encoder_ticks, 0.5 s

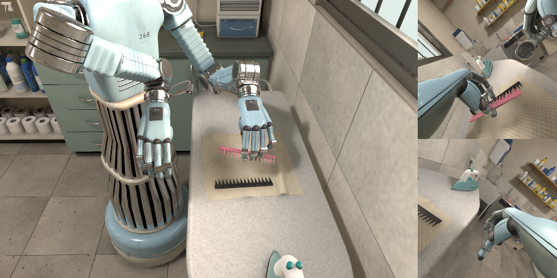R joints 101 46 -111 134 -125 101 -23, 430 -159 963, 2 0 -100, 73 -68 1, 64, tips 16 49 128, 25 130 128, 7 129 127, -11 130 123, -28 133 106. L joints 25 19 -10 110 39 -68 -12, 554 40 948, 12 -11 -99, -75 64 -16, 20, tips 16 -57 129, 27 -98 131, 7 -88 127, -11 -90 122, -28 -93 106. Torso joints 427. Camera 898 -481 1520, -53 55 -65, 72 69 1
3195,2573,781,3578,621,3195,1785,64,16,49,128,25,130,128,7,129,127,-11,130,123,-28,133,106,2332,2259,1937,3297,2496,1269,1908,20,16,-57,129,27,-98,131,7,-88,127,-11,-90,122,-28,-93,106,427

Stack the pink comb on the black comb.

3223,2584,744,3608,627,3176,1809,64,16,49,128,25,130,128,7,129,127,-11,130,123,-28,133,106,2342,2243,1926,3275,2482,1287,1905,5,18,-65,127,24,-86,127,7,-89,128,-11,-90,122,-28,-93,106,428
